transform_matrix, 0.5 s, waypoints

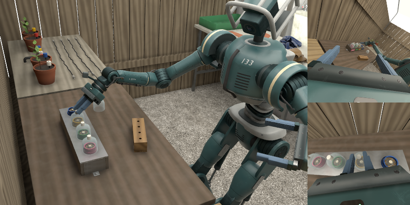R 728 -260 140, 79 16 -60, 21 -98 0, 25. L 368 434 359, 63 -78 -7, -72 -61 32, 110. Base. Camera 925 881 825, -39 -78 -50, -90 42 4
right matrix: 0.584 0.206 0.785 0.728 0.125 -0.979 0.164 -0.260 0.802 0.002 -0.597 0.140; gripper: 0.025
left matrix: 0.288 -0.724 0.626 0.368 0.147 -0.613 -0.776 0.434 0.946 0.316 -0.070 0.359; gripper: 0.110
base: 0.000 0.000 0.000

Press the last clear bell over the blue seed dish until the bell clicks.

right matrix: 0.577 0.153 0.802 0.695 0.090 -0.988 0.123 -0.303 0.812 0.001 -0.584 0.153; gripper: 0.036
